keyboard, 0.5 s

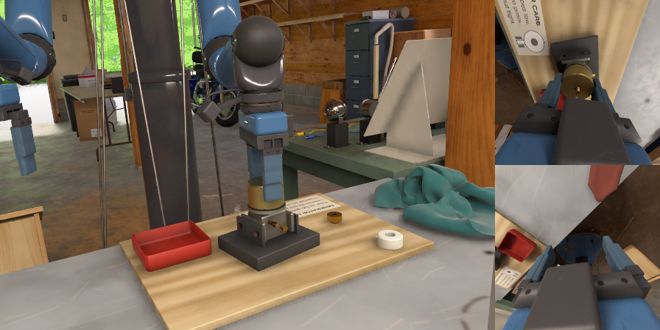R -397 153 646, 0 100 0, -99 0 11, 94. L 15 216 663, 0 100 0, 29 0 -96, 57. Base. Camera 334, -2 26 97, 100 6 0

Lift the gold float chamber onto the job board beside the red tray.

L> a3 r53 w4 x5
